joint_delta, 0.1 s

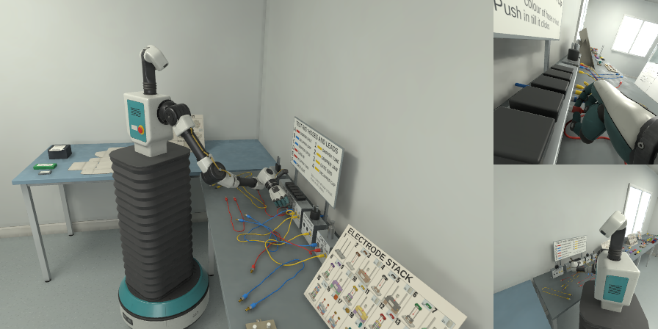R joints 3 37 64 -24 -88 139, 281 -693 46, 9 -56 -82, -70 -62 35, 0, tips 14 36 105, 19 56 107, 7 46 62, -10 43 55, -22 43 50. Torso joints 419. Base. Camera -991 -1375 846, 74 56 -37, 62 -79 4

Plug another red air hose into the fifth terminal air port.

R494503509505497496499t504509495i502492495m500499504r500499503l500498503 B500500500
